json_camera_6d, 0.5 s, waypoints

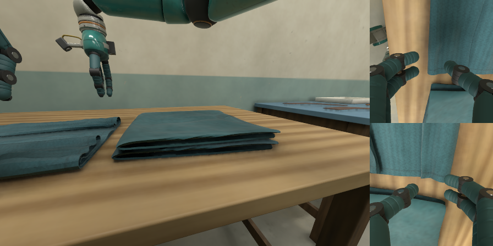R -239 -94 367, 3 98 21, -37 -19 91, 35, tips 0 -27 145, 12 25 147, -12 26 146. L -228 -36 134, -3 95 30, -27 -30 92, 34, tips 0 26 145, 12 -25 147, -12 -25 147. Base. Head -34 15. Camera 116, 0 -97 -26
{"right": {"position": [-0.239, -0.094, 0.367], "rotation": [-0.931, 0.101, -0.352, -0.365, -0.187, 0.912], "gripper": 0.035, "thumb": [0.000, -0.027, 0.145], "index": [0.012, 0.025, 0.147], "middle": [-0.012, 0.026, 0.146]}, "left": {"position": [-0.228, -0.036, 0.134], "rotation": [-0.964, 0.057, -0.261, -0.266, -0.296, 0.917], "gripper": 0.034, "thumb": [0.000, 0.026, 0.145], "index": [0.012, -0.025, 0.147], "middle": [-0.012, -0.025, 0.147]}, "base": [0.000, 0.000, 0.000], "head": [-0.597, 0.261]}

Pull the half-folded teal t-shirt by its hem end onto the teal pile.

{"right": {"position": [-0.240, -0.062, 0.397], "rotation": [-0.965, 0.078, -0.252, -0.262, -0.180, 0.948], "gripper": 0.035, "thumb": [0.000, -0.027, 0.146], "index": [0.012, 0.025, 0.147], "middle": [-0.012, 0.026, 0.146]}, "left": {"position": [-0.181, -0.002, 0.168], "rotation": [-0.968, 0.054, -0.243, -0.248, -0.317, 0.915], "gripper": 0.034, "thumb": [0.000, 0.026, 0.146], "index": [0.012, -0.025, 0.147], "middle": [-0.012, -0.025, 0.146]}, "base": [0.000, 0.000, 0.000], "head": [-0.595, 0.261]}
